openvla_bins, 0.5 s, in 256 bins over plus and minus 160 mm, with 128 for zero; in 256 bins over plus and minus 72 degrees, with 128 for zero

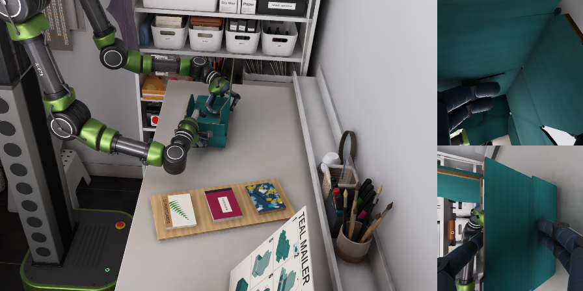R -53 -66 1495, 37 -18 91, 2 98 18, 68, tips 0 -39 144, 12 44 146, -12 48 146. L 24 -129 1697, 19 94 -27, 95 -24 -20, 38, tips 0 31 130, 12 -20 127, -12 -27 131. Base. Camera 923, 5 -80 -59

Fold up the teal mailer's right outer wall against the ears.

129 131 131 128 128 128 133 128 128 128 128 128 128 128 128 128 128 128 128 128 128 128 80 128 128 128 128 128 128 128 128 128 128 128 128
